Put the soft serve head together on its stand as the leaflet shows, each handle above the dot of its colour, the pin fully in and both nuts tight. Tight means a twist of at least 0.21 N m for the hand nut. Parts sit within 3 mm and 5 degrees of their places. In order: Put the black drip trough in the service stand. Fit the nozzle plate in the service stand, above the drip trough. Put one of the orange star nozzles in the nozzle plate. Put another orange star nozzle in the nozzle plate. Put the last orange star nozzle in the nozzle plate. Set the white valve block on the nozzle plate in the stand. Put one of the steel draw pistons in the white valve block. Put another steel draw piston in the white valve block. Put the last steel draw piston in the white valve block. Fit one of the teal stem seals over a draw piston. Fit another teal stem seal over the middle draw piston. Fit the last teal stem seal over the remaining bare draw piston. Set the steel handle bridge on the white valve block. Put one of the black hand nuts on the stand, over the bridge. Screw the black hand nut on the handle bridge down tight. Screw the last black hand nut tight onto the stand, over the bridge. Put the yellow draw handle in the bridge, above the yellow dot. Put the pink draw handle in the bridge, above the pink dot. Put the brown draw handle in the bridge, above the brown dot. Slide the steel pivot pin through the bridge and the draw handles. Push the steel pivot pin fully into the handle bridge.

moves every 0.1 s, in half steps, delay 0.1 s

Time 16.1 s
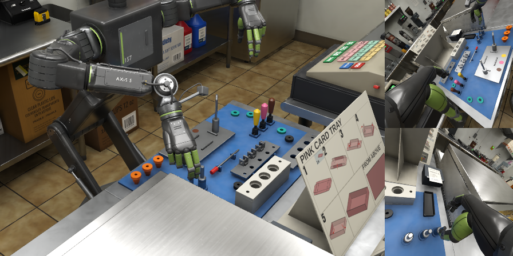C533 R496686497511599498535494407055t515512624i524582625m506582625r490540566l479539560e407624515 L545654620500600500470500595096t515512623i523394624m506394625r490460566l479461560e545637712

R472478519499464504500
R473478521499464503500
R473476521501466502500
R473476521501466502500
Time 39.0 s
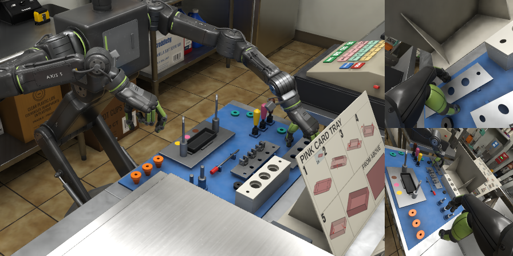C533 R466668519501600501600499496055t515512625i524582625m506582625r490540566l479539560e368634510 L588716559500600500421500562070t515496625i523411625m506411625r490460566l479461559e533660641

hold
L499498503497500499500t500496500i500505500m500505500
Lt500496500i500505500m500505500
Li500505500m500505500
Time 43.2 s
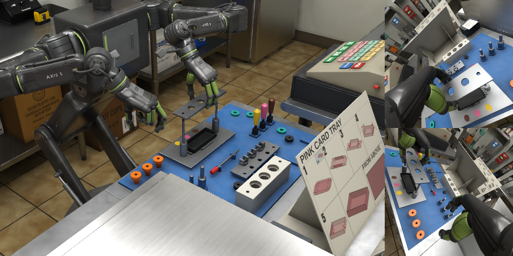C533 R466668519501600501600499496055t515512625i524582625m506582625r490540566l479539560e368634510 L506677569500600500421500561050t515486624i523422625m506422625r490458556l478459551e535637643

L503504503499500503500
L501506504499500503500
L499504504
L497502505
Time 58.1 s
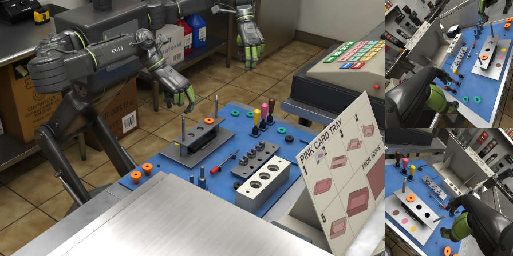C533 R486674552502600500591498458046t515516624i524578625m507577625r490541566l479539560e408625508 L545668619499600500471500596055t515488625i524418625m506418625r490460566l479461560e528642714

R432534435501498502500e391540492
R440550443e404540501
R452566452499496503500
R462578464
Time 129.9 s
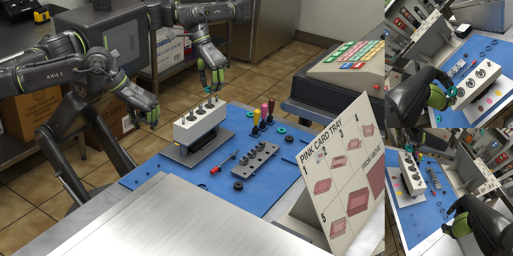C533 R467668519501600500600499495015t515526624i515568625m506544574r490540566l478539560e368635509 L511670578500600501434499576024t515474624i524435625m506435625r490458557l478458551e539635658

L449494430
L461508447498498501500
L474522464
L486526483
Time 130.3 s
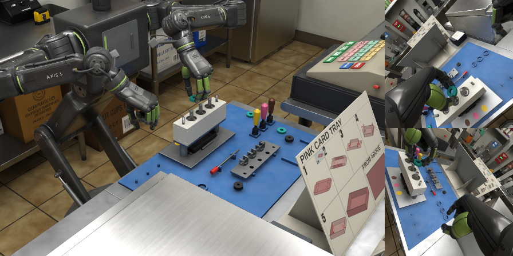C533 R466668519501600501600499495015t515526624i515568625m506544574r490540566l478539560e368635509 L500670562500600501433500575024t515474624i524435625m506435625r490458557l478458551e533632639

L495524497
L499512503500500500500
hold
hold
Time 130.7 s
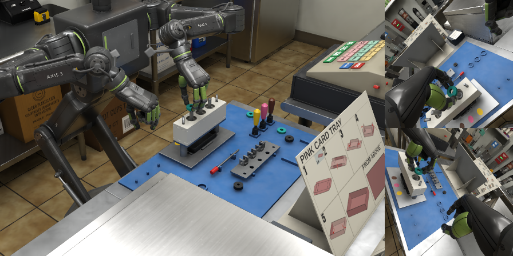C533 R467668520501600500600499495015t515526624i515568625m506544574r490540566l478539560e368635509 L499675559500600500433500574024t515474624i524435625m506435625r490458557l478458551e532635635

hold
L501502504502500499500
L501504504504500499500
L499506504
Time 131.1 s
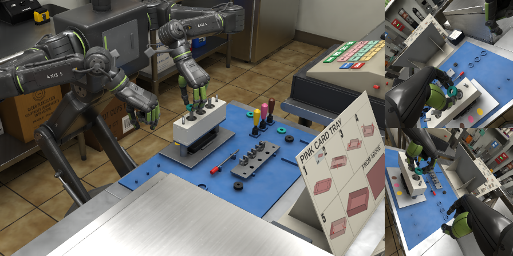C533 R466668519501600501600499495015t515526624i515568625m506544574r490540566l478539560e368635509 L499675559500600501433499574024t515474624i524435625m506435625r490458557l478458551e532635635

L499506503
L501508502
L501508504
L499506504
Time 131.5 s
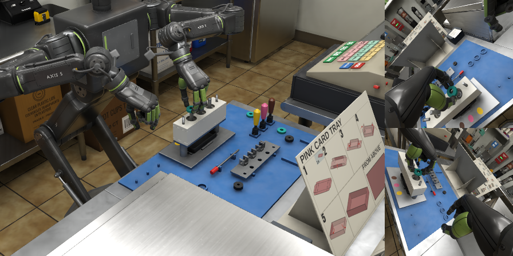C533 R466668519501600501600499495015t515526624i515568625m506544574r490540566l478539560e368635509 L499677559501600502433499574024t515474624i524435625m506435625r490458557l478458551e532636635

L499496503
hold
L501494502
hold
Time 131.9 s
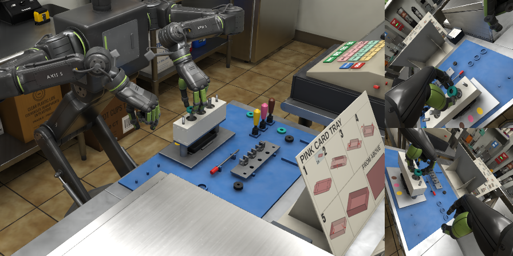C533 R467668519501600501600499495015t515526624i515568625m506544574r490540566l478539560e368635509 L499677559501600502433499574024t515474624i524435625m506435625r490458557l478458551e532636635

hold
hold
L499498504
L500494506496500501500
L502492508494500500500
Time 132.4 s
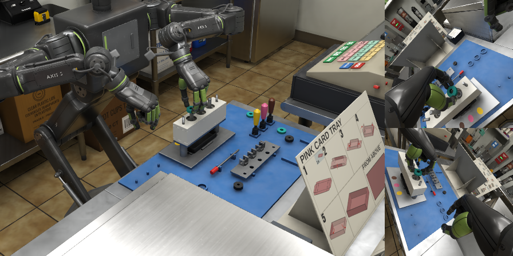C533 R466668519501600501600499495015t515526624i515568625m506544574r490540566l478539560e368635509 L499677559501600502433499574024t515474624i524435625m506435625r490458557l478458551e532636635

L502498506t502490498i499506499m500506498r500499499
L499504503
L500502500
L502500499
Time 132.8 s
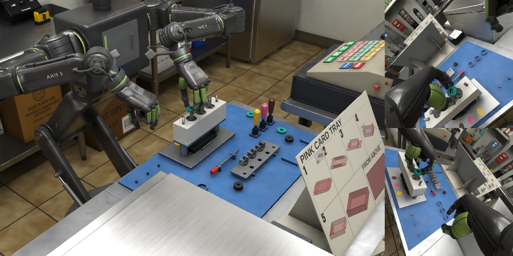C533 R466668520501600500600499495015t515526624i515568625m506544574r490540566l478539560e368635509 L499677559501600500433501574024t516475624i524435626m507436625r490457556l478458551e532637636

L503498503
L502500508
L499500509
L496500508
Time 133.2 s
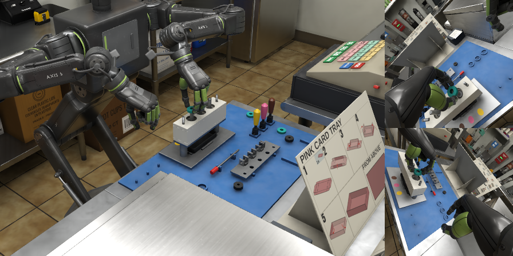C533 R466668519501600501600499495015t515526624i515568625m506544574r490540566l478539560e368635509 L499677560501600500433501574024t517475624i524435626m507436625r490457556l478458551e533637636

L494498502
L496500499
L500502500
L503502503t499489497
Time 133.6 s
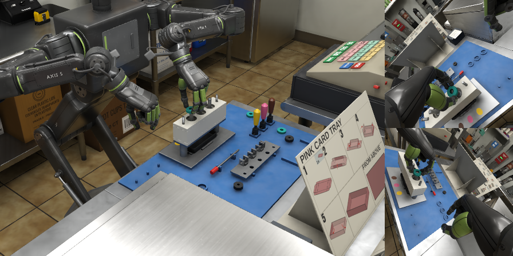C533 R466668519501600501600499495015t515526624i515568625m506544574r490540566l478539560e368635509 L499678559501600500433501574024t517475624i524435626m507436625r490457556l478458551e532637636

L503502503
L501502504
hold
hold
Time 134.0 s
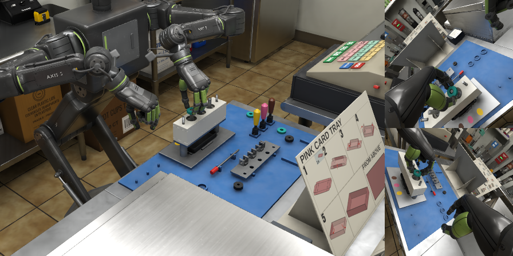C533 R466668520501600501600499495015t515526624i515568625m506544574r490540566l478539560e368635509 L499679560501600500433501574024t516475624i524435626m507436625r490457556l478458551e532638636

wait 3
L499498504
hold
hold
L501508504
L501518504
L499522503
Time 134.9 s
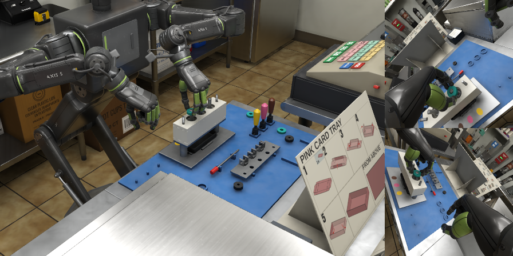C533 R466668519501600501600499495015t515526624i515568625m506544574r490540566l478539560e368635509 L499680560501600500433501574024t516475624i524435626m507436625r490457556l478458551e533638636

L499520503
L499514504
L501506504t500492499i499504499m500503499
L501502504t500497500i500501500m500501500
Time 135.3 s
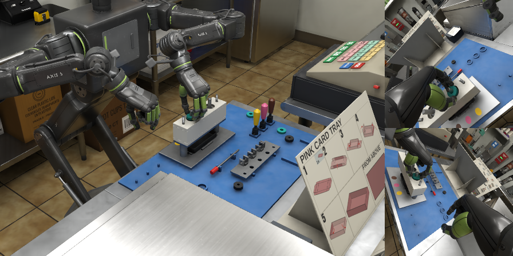C533 R466668519501600501600499495015t515526624i515568625m506544574r490540566l478539560e368635509 L499684560501600500433501574024t516475624i524435626m507436625r490457556l478458551e533641636

Lt500501500i500499500m500499500
Lt500503500i500497500m500497500
Lt500505500i500495500m500495500
Lt499506500i500491500m500492500r500502504l501502502
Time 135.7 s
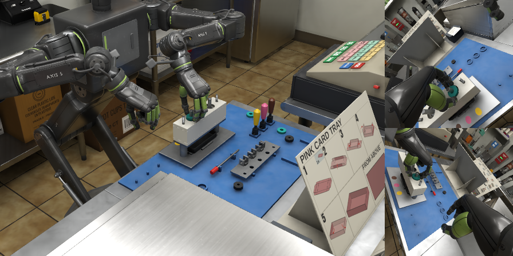C533 R466668520501600500600499495015t515526624i515568625m506544574r490540566l478539560e368635509 L499684560501600500433501574029t516477624i524433626m507433625r490457556l478458551e533641637

Lt499506500i499491500r500501503l500501503
Lt499501500i499493499r500502507l501502506
L498496501t500498500
L499482503i500501500r500500504l500500503
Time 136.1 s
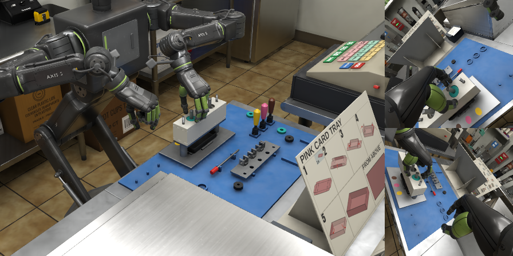C533 R466668520501600501600499495015t515526624i515568625m506544574r490540566l478539560e368635509 L499684560501600500433501574042t515482625i523424625m507427625r490459562l479460556e533641637

L499466503t500501500i501500500m500497500r500500502l500500502
L501452504r500500502l500500502
L508446506
L528458514500498500500t500501500r500500501e507474521
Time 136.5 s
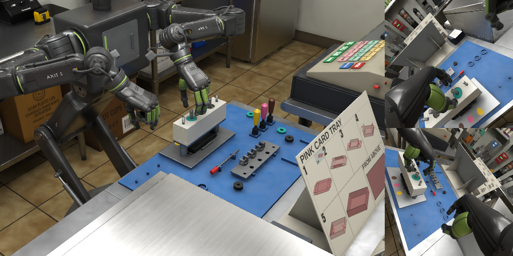C533 R466668519501600501600499495015t515526624i515568625m506544574r490540566l478539560e368635509 L499677560501600500433501574043t515482625i524424625m507424626r490460565l478461559e533638636

L551472522
L573490532501498502500
L590502539500496500500
L597508543498496501500
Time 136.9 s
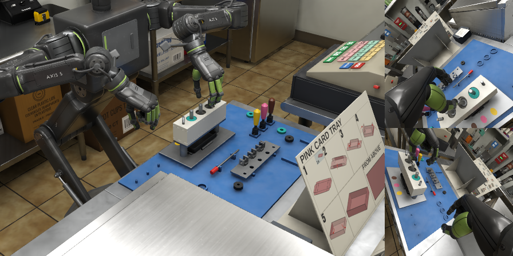C533 R466668519501600501600499495015t515526624i515568625m506544574r490540566l478539560e368635509 L512672565500600500432500573044t515482625i524423625m507424626r490460566l478461559e536635645

L599510543498496501500
L598512541500494500500e512510572
L597514541502494499500
L597512543500494500500
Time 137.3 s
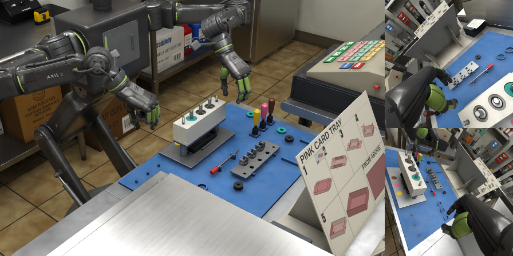C533 R467668520501600500600499495015t515526624i515568625m506544574r490540566l478539560e368635509 L534675574500600500429500570044t515482625i524423625m507424626r490460566l478461559e540639662

L599510543500494500500
L599514543500494500500
L598516541499494498500
L597522541499494498500e499510536
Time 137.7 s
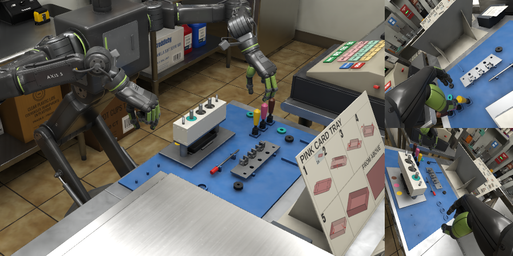C533 R467668520501600500600499495015t515526624i515568625m506544574r490540566l478539560e368636509 L555678582499600500426499567044t515482625i524423625m507424626r490460566l478461559e541642674

L592526540500494500500e499508530
L580538534
L563552527499496498500
L537564518499496498500
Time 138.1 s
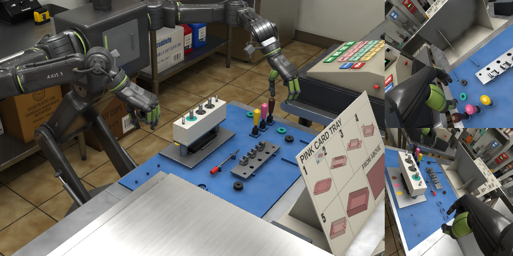C533 R467668520501600501600499495015t515526624i515568625m506544574r490540566l478539560e368635509 L574686590499600500424499565044t515482625i524423625m507424626r490460566l478461559e540645680

L513576508499496498500
L503584501500496500500
L498584501498496501500e497532497
L498574501e497526497
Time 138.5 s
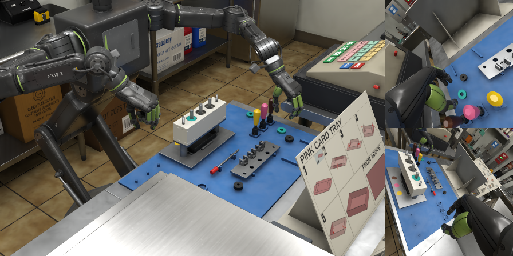C533 R467668520501600500600499495015t515526624i515568625m506544574r490540566l478539560e368635509 L578703591499600500422499562044t515482625i524423625m507424626r490460566l478461559e540652681

L499560503499498498500
L499542503
L498526501
L498512501
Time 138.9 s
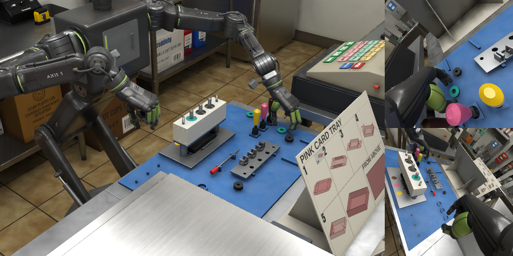C533 R467668520501600500600499495015t515526624i515568625m506544574r490540566l478539560e368635509 L578716591500600500421500561044t515482625i524423625m507424626r490460566l478461559e539657680

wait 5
L498496501
hold
hold
hold
